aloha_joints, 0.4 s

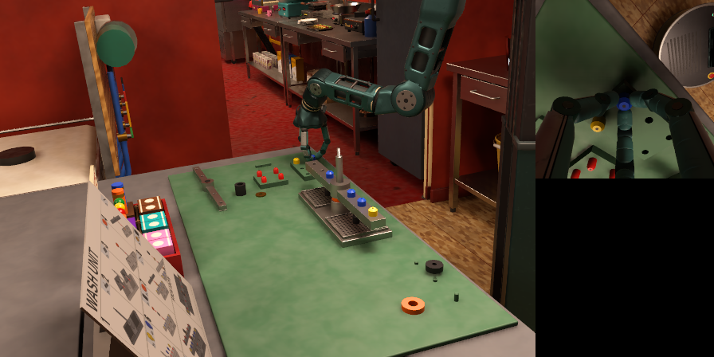R joints 22 9 93 -17 -66 -154, 453 -186 922, 0 0 -100, -68 73 0, 14, tips 0 -17 152, 13 8 152, -12 7 152. Torso joints 829. Base. Camera 184 1394 1487, 24 -90 -37, -97 -22 -9
[0.390, 0.157, 1.625, -0.300, -1.144, -2.682, 0.09, 0.000, -0.017, 0.152, 0.013, 0.008, 0.152, -0.012, 0.007, 0.152, 0.829, 0.000, 0.000, 0.000]

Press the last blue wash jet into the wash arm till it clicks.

[0.387, 0.156, 1.645, -0.299, -1.163, -2.686, 0.00, 0.000, -0.001, 0.144, -0.006, -0.004, 0.140, 0.008, -0.004, 0.139, 0.829, 0.000, 0.000, 0.000]
